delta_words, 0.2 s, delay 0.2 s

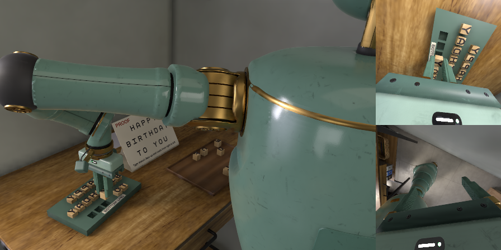R 619 326 743, 0 100 0, 100 0 -8, 110. L -209 577 716, 0 100 0, -87 0 49, 19. Base. Camera 643, 1 46 89, 100 -3 0

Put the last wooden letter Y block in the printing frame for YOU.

R right 0 L down 6 tipaway 0 close 19 B500500500
